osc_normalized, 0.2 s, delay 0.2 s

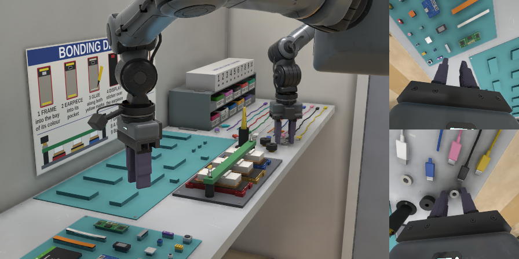R 259 -350 10, 0 0 -100, -86 -51 0, 34. L 361 380 113, 0 0 -100, 82 -57 0, 30. Base. Camera -133 1186 476, 40 -87 -27, -91 -42 0

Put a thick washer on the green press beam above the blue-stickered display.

[0.002, 0.001, -0.003, 0.000, 0.000, 0.000, 0.61, 0.000, 0.000, 0.000, 0.000, 0.000, 0.000, 0.37, 0.000, 0.000, 0.000]
